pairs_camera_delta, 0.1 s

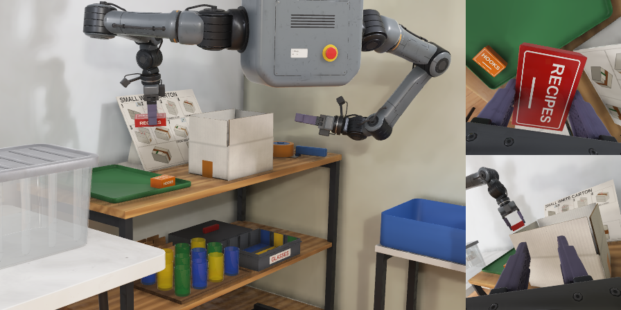R 234 -131 2535, -97 -18 16, 17 -2 99, 40. L -273 -125 2454, 2 95 32, -9 -31 94, 70. Base. Camera 551, 1 -98 -19

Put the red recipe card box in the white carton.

R: position x=+0 y=+0 z=+0 rotation rx=+0.1 ry=+0.0 rz=+0.1 | L: position x=+55 y=-28 z=-9 rotation rx=+1.8 ry=+11.8 rz=+2.2 grip=-5 | base forward=+0 left=+0 turn_left=+0.0
